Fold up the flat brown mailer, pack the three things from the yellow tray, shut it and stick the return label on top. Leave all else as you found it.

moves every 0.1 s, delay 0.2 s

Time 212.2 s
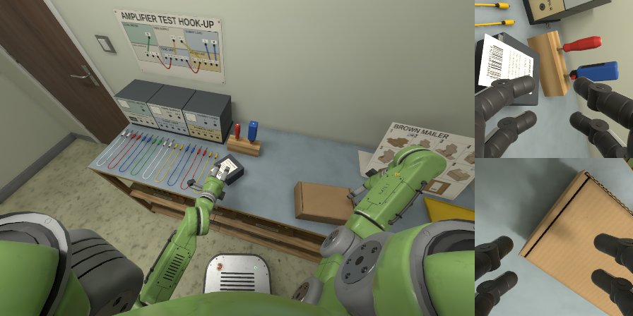C554 R624654310505600506414508450070t518457645i518543645m482543645r482457645e571616254 L483649333520541589538413531032t518524646i518476646m482476647r482524647e437634209

B505524506
B503514504
hold
hold
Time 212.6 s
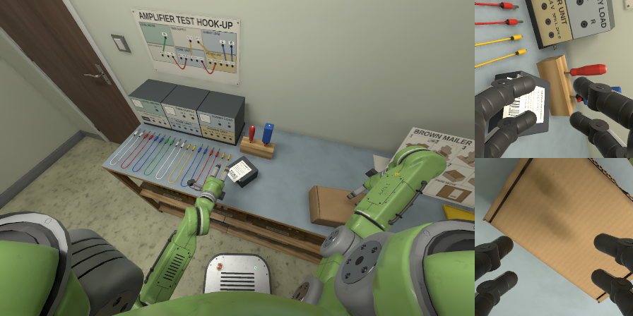C554 R624654310506600506414508450070t518457645i518543645m482543645r482457645e570616255 L483649332520541589538413531032t518524646i518476646m482476647r482524647e436634209

hold
hold
hold
hold
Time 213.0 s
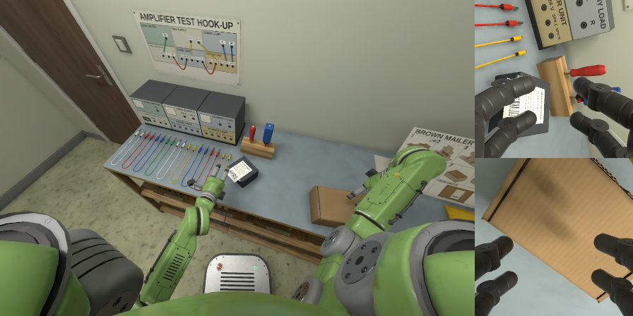C554 R624655310505600506414508450070t518457645i518543645m482543645r482457645e567616256 L482649333520541589539413531032t518524646i518476646m482476647r482524647e433634210

hold
hold
hold
L500521500
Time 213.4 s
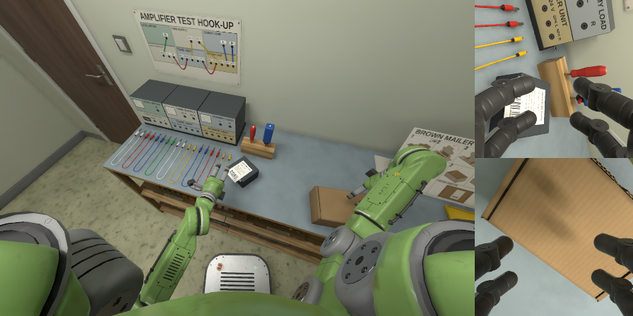C554 R624654310505600506414508450070t518457645i518543645m482543645r482457645e568616255 L483649333520541589539413531032t518524646i518476646m482476647r482524647e434634210

L499542501
L498554501
L499551503500501500500
L506543514
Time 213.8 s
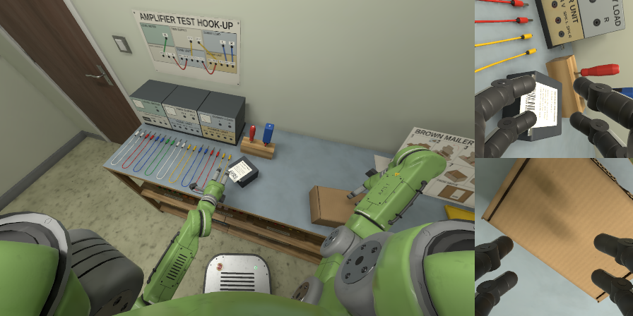C554 R624655310505600507414508450070t518457645i518543645m482543645r482457645e567616256 L482660333519541589539413531032t518524646i518476646m482476647r482524647e433635210

L514531524
L516516524
L513505517
L509500511
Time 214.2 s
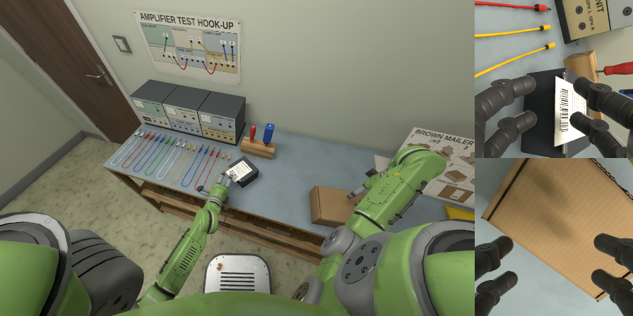C554 R624654310505600507414508450070t518457645i518543645m482543645r482457645e567616256 L485675339520541589539413531032t518524646i518476647m482476647r482524647e437640215

L505499507
L502499503
hold
hold
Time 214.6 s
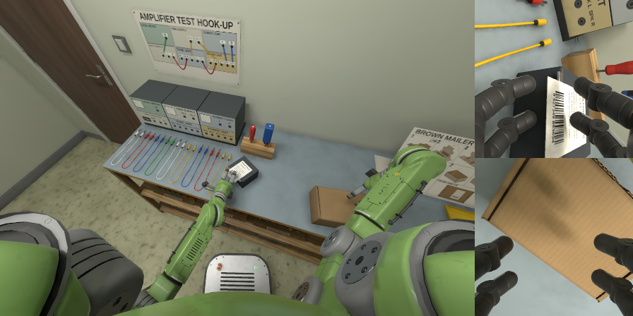C554 R624655310505600506414508450070t518457645i518543645m482543645r482457645e567616255 L489677345520541589539413531032t518524646i518476647m482476647r482524647e440642221

hold
Lt500495500i500505500m500505500r500495500
hold
Lt500495500i500505500m500505500r500495500
Lt500495500i500505500m500505500r500495500
Lt500495500i500505500m500505500r500495500
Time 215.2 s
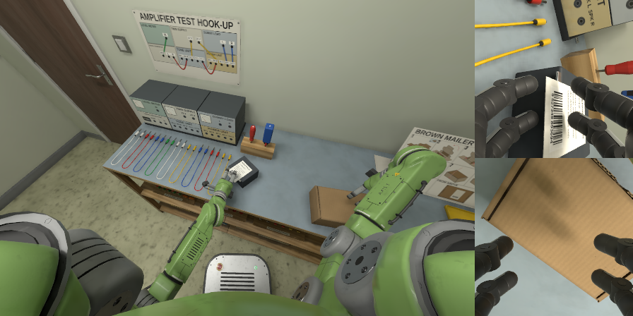C554 R624655310505600506414508450070t518457645i518543645m482543645r482457645e567616255 L489677345520541589539413531028t518522647i518478647m482478647r482522647e440642222

Lt500495500i500505500m500505500r500495500
Lt500495500i500505500m500506500r500495500
Lt500495500i500505500m500505500r500495500
Lt500495500i500505500m500506500r500495500
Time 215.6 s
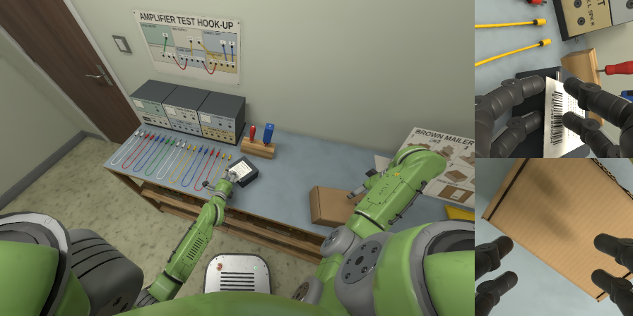C554 R624655310505600506414508450070t518457645i518543645m482543645r482457645e567616255 L489677345520541589539413531015t518515646i518484647m482485647r482515647e440642222

Lt500495500i500505500m500506500r500495500
Lt500495500i500505500m500506500r500495500
Lt500495500i500505500m500505500r500495500
Lt500498499i500504498m500505498r500495498
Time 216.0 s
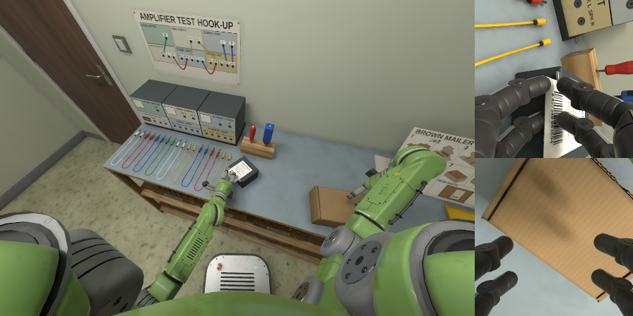C554 R624655310505600506414508450070t518457645i518543645m482543645r482457645e567616255 L489677345520541589539413531003t518509646i518490647m482491647r482510647e440642222

Lt500489493i500518490m500520489r500481489
Lt500485491i500524486m500525485r500475485
Lt500492495i500513493m500515492r500485492
Lt500500499i500502499m500503498r500495498
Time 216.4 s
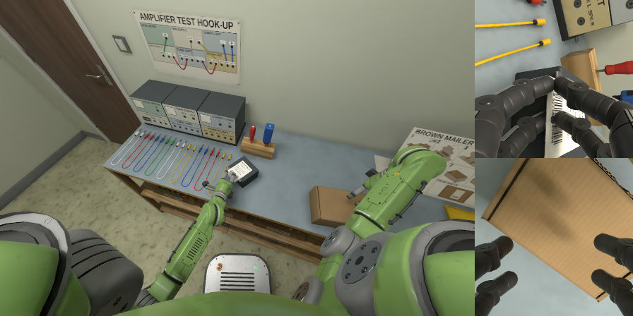C554 R624655310505600506414508450070t518457645i518543645m482543645r482457645e567616256 L489676345520541589539413531000t518505646i518494646m482494647r482508647e440642222

Lt500500499i500501499r500496498
hold
Lt500499500m500504498
L499498498r500495498
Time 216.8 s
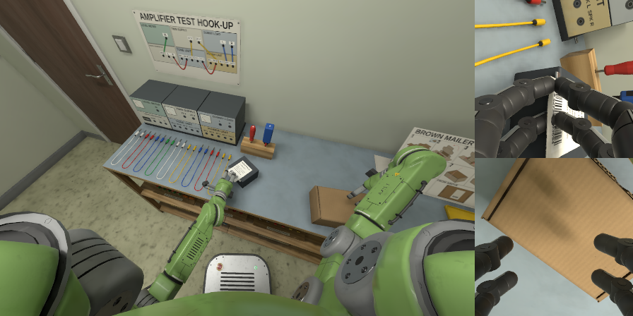C554 R624655310505600506414508450070t518457645i518543645m482543645r482457645e567616255 L489676345520541589539413531000t518507645i518494645m482494646r482508646e440642222

L498494497
L498488497
L497482496
L497473495t500498499
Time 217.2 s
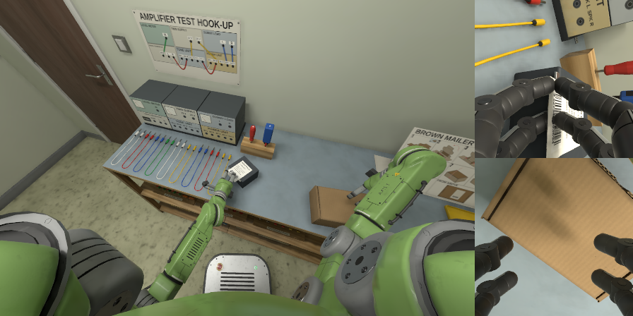C554 R624655310505600506414508450070t518457645i518543645m482543645r482457645e567616255 L489676345520541589539413531000t518507646i518493645m482494646r482508646e440642222

L496464495i500503499
L498463496500496500500
L499470497499488501500
L500477498498482501500
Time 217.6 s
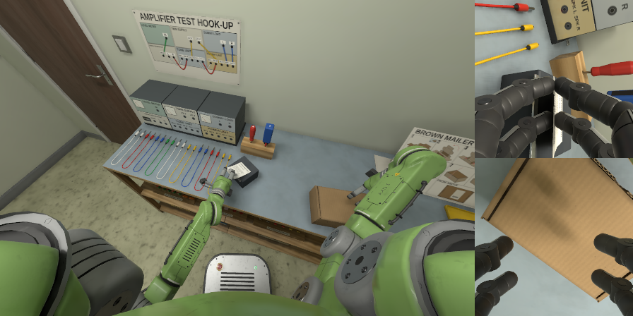C554 R624655310505600506414508450070t518457645i518543645m482543645r482457645e567616255 L489668344520541589539413531000t518507646i518493645m482494646r482508646e439640220

L500479498499479500500
L500480495499479500500
L500482491500479500500
L501484487500479500500
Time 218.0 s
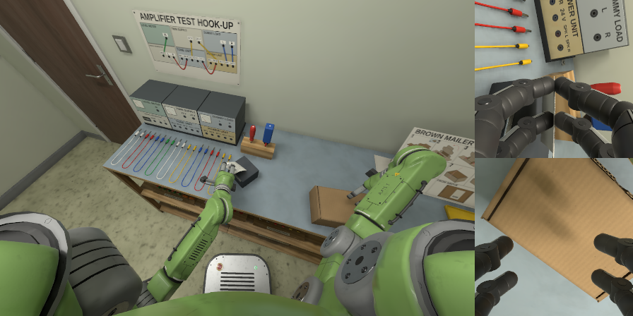C554 R624655310505600506414508450070t518457645i518543645m482543645r482457645e567616255 L488655342501543590532414540000t518507645i518493645m482494646r482508646e439640227

L502486485501479500500
L501490483501479501500
L501491482502478501500
L501493485502483500500
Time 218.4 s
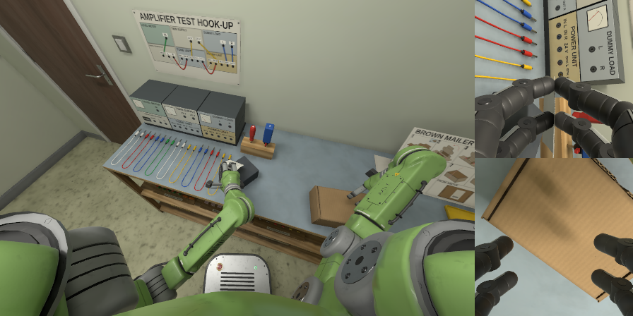C554 R624655310505600506414508450070t518457645i518543645m482543645r482457645e567616255 L487649338476543587520414548000t518507645i518493645m482494646r482508646e445640236

L501496492501491500500
hold
hold
hold
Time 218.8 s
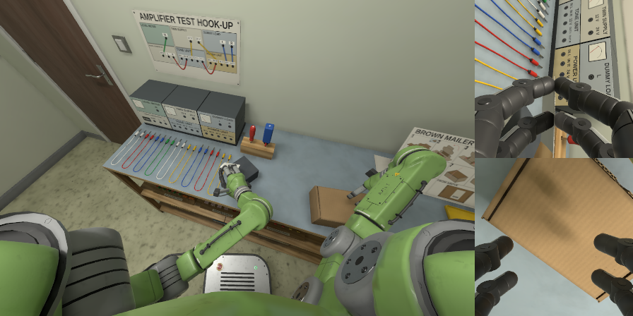C554 R623655310505600506414508450070t518457645i518543645m482543645r482457645e567616255 L487646332457541580509413549000t518507645i518493645m482494646r482508646e451640241

hold
hold
hold
B498495499
B496487496
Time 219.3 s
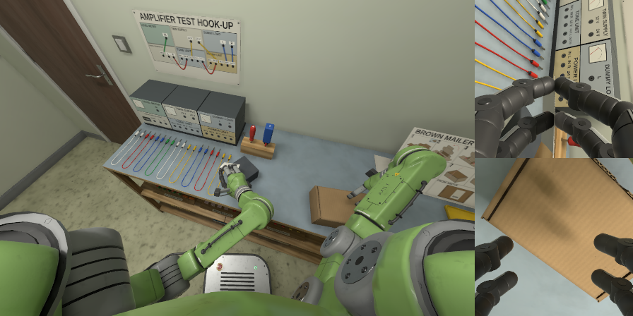C554 R624655310505600506414508450070t518457645i518543645m482543645r482457645e567616255 L487646332456541580509413549000t518507645i518493645m482494646r482508646e452640241

B493477493
B490468490
B486459487
B484452485
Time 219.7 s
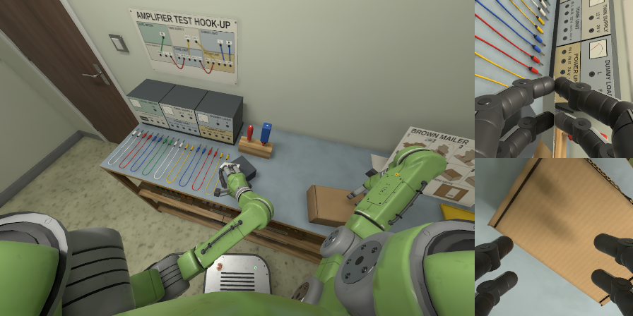C554 R624654309506600506414508450070t518457645i518543645m482543645r482457645e569616255 L488646332457541580509413549000t518507645i518493645m482494646r482508646e454640241

B482447484
B481443483
B479440481
B479439481
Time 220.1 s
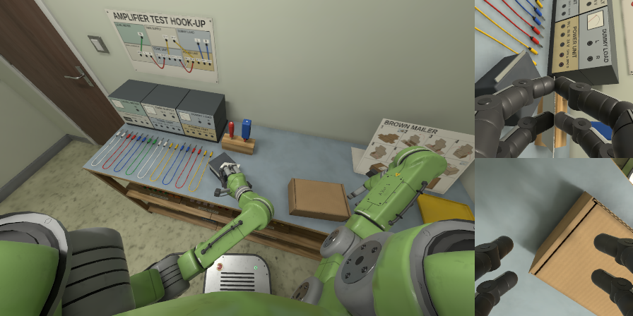C554 R624655309505600506414508450070t518457645i518543645m482543645r482457645e567616255 L487646332456541580509413549000t518507645i518493645m482494646r482508646e452640241

B479440481
B480442482
B481446483
B483450484
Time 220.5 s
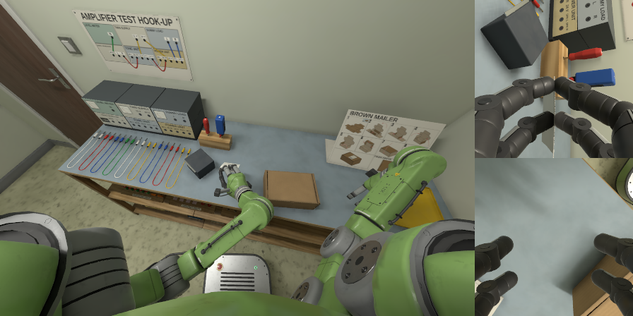C554 R624655310505600506414508450070t518457645i518543645m482543645r482457645e570616254 L487646332456541580509413549000t518507645i518493645m482494646r482508646e455640240

B486457486
B489465489
B492474492
B495483495
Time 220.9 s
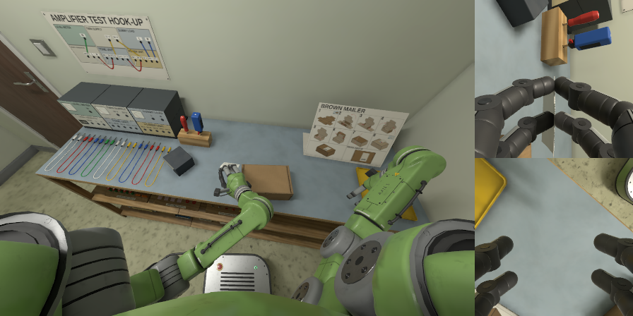C554 R623655310505600507414507450070t518457645i518543645m482543645r482457645e565616256 L486646332456541580509413549000t518507645i518493645m482494646r482508646e450640242

hold
hold
hold
hold
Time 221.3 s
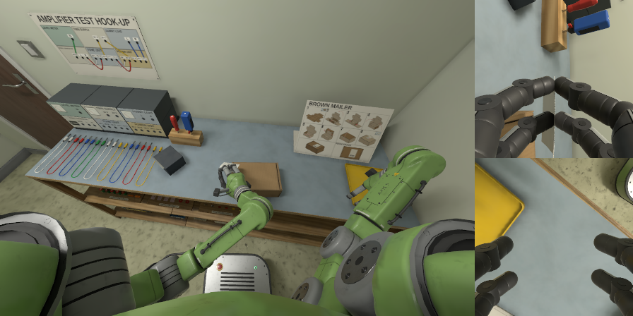C554 R622655310505600507414507450070t518457645i518543645m482543645r482457645e565616256 L486646332456541580509413549000t518507645i518493645m482494646r482508646e450640242

hold
hold
hold
hold
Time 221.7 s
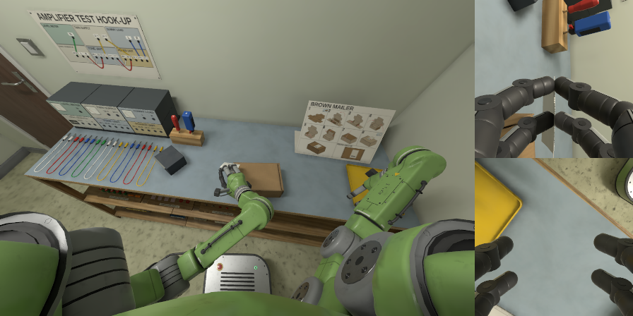C554 R624654310505600506414508450070t518457645i518543645m482543645r482457645e568616255 L487646332456541580509413549000t518507645i518493645m482494646r482508646e453640241

hold
hold
L520505502500497500500
L543511505500493500500
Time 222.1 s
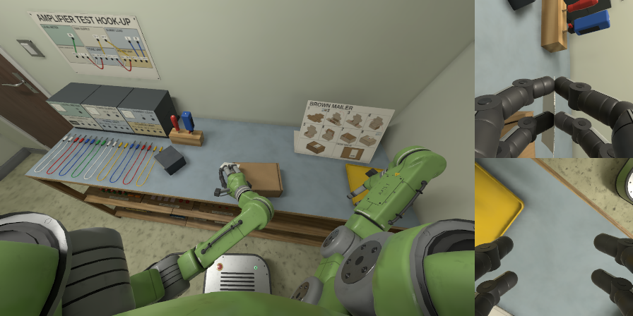C554 R623655310505600506414508450070t518457645i518543645m482543645r482457645e567616255 L487646332456541580509413549000t518507645i518493645m482494646r482508646e451640241

L556513507500492500500
L556513508500492499500
L555513508500492499500
L550514506500492499500
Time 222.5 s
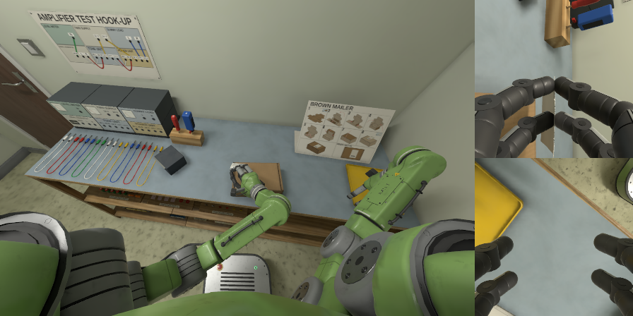C554 R624654310505600506414508450070t518457645i518543645m482543645r482457645e567616256 L501650334450540577506413550000t518507645i518493645m482494646r482508646e466638249

L531516501
L511519496
L499522491
L497520489
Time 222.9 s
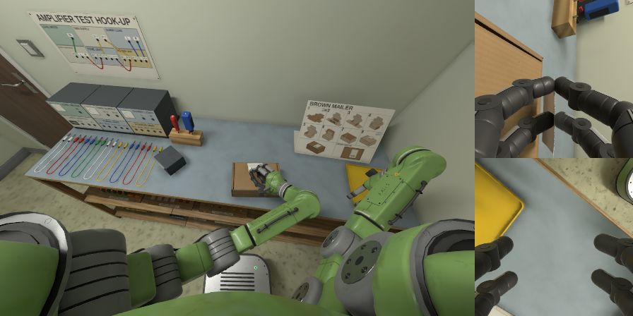C554 R623655310505600506414508450070t518457645i518543645m482543645r482457645e566616255 L520656336442540571501413549000t518507645i518493645m482494646r482508646e486632258

L498519490
L499518492
L500511495
hold
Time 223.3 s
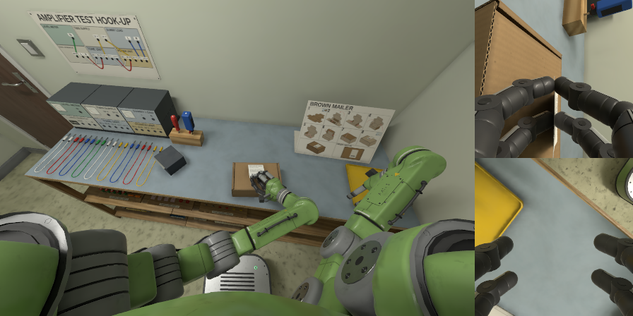C554 R623654310505600506414508450070t518457645i518543645m482543645r482457645e567616255 L520663334443540571500413550000t518507645i518493645m482494646r482508646e486634257

hold
hold
hold
hold
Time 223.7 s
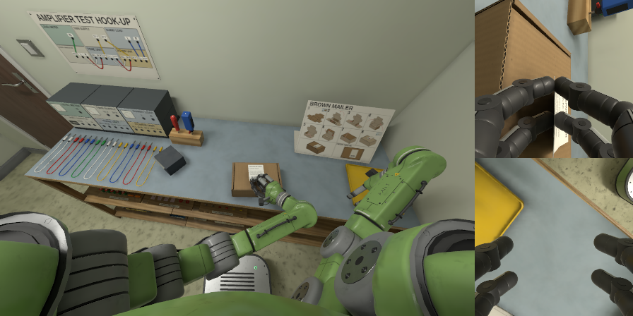C554 R623655310505600506414508450070t518457645i518543645m482543645r482457645e566616255 L520667332443541571500413550000t518507645i518493645m482494646r482508646e485634256

L498500501488501496500t500499500i500501500m500502499r500497499
L498500503477502492500t500506501i500494501m500494500r500505500
L497500505471502490500t500514501i500487501m500486500r500513500
L496500505471503491500t500515501i500485501m500484501r500515501
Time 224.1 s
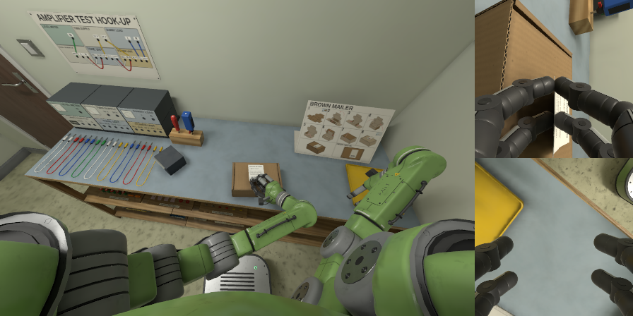C554 R623655310505600506414508450070t518457645i518543645m482543645r482457645e566616255 L520668332444545569499416554000t518507646i518493646m482494646r482508646e485634257

L496500506471503491500m500485501
L497500507471503490500m500488500
L497500507471502490500m500491500
L497500507471502490500r500501500
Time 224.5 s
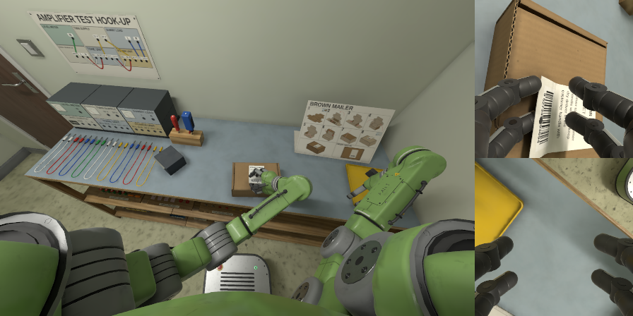C554 R623655310505600506414508450070t518457645i518543645m482543645r482457645e567616255 L520669334453573549493441581023t518520647i518481647m482482646r482519646e484630263

L497501507471503490500
L497501506471503490500
L497500505471503491500m500503501
L498499504473502491500m500505501
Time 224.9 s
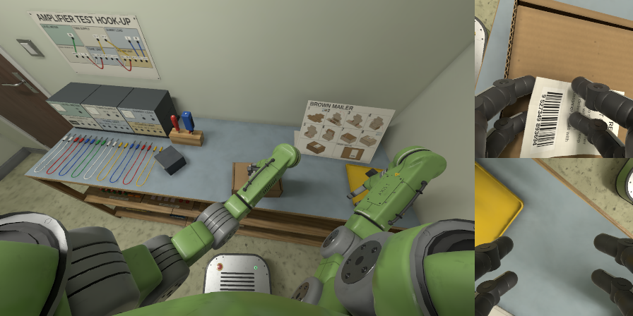C554 R623655310505600507414508450070t518457645i518543645m482543645r482457645e567616255 L519670336465592516491480597029t518523647i518477647m482473646r482523647e485622275

L499500502483501494500m500505500
L500503499493501497500
hold
L500502497r500503501
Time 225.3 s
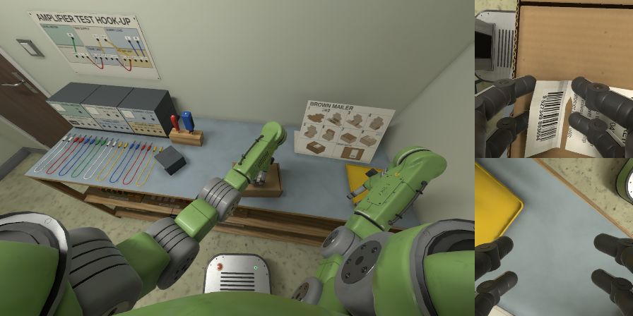C554 R623655309505600506414508450070t518457645i518543645m482543645r482457645e567616255 L519670337477595478494521598029t518523647i518477647m482476647r482522646e487612289

hold
hold
L499502497t500503500i500498500m500498500r500506501
L499501496t500508500i500492500m500493500r500513501
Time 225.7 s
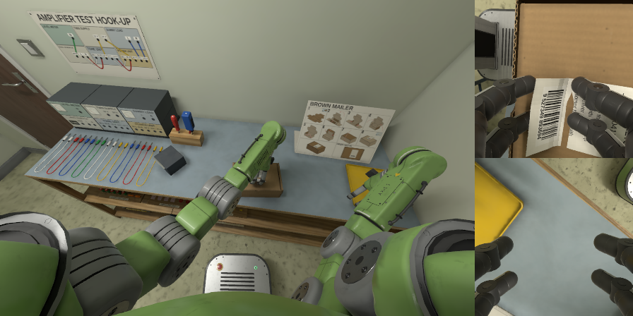C554 R623655309505600507414508450070t518457645i518543645m482543645r482457645e567616255 L520671337478595477495522597029t518523647i518477647m482477647r482521646e487612290

L499501494t500513500i500487500m500487500r500521501
L499500494t500512500i500487500m500487500r500525501
L499500495r500526501
L498501496r500523501
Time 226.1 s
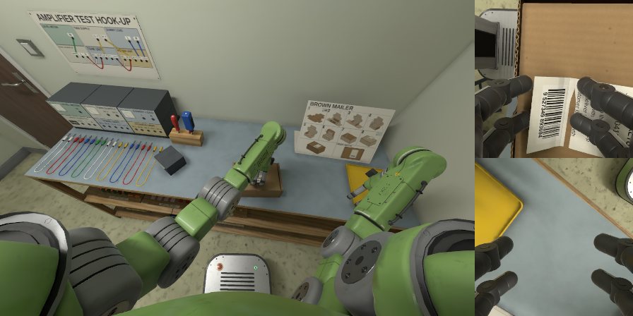C554 R623655309505600506414508450070t518457645i518543645m482543645r482457645e567616255 L520671336479595477495522597043t518530647i518471647m482471647r482525645e487612289

L498502496r500520501
L498502496r500518501
L498502496r500517501
L498503496r500516501
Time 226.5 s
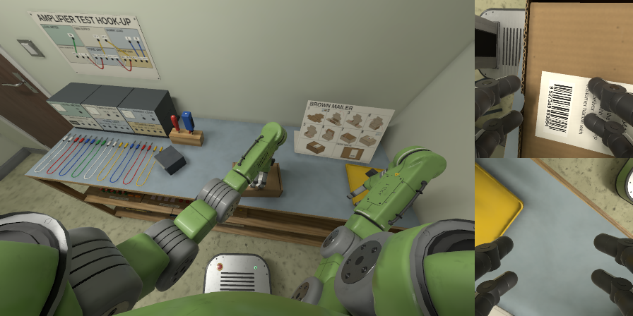C554 R623655310505600507414508450070t518457645i518543645m482543645r482457645e567616256 L520670335479595477496522597059t518537647i518463647m482462647r482538645e486612288

L498503497
L498501498
L498493499r500512501
L498485500501499500500r500511501
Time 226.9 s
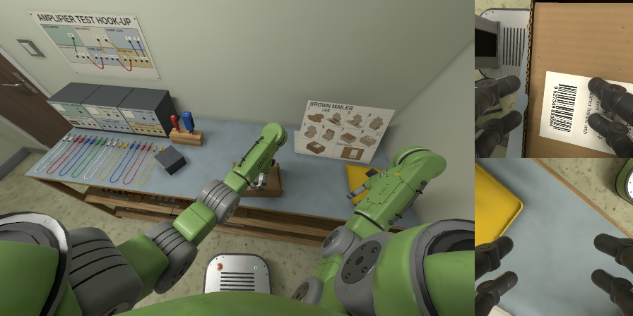C554 R623655310505600507414508450070t518457645i518543645m482543645r482457645e567616256 L520669334479595478496522598059t518537647i518463647m482462647r482541646e486613287

L499490505507500494500r500499501
L499501509513501489500r500489500
L499509511516502486500r500487500
L500511511515502485500r500490499
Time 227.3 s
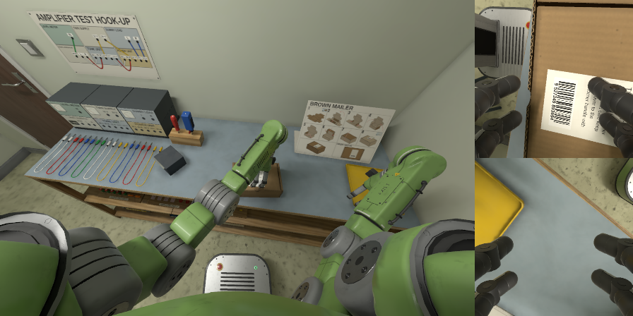C554 R623655309505600506414507450070t518457645i518543645m482543645r482457645e566616255 L520666334482596481496519598059t518537647i518463647m482462647r482552647e484612285

L500513507510501490500
L499514502
L500511500501500499500r500499500
L500506499
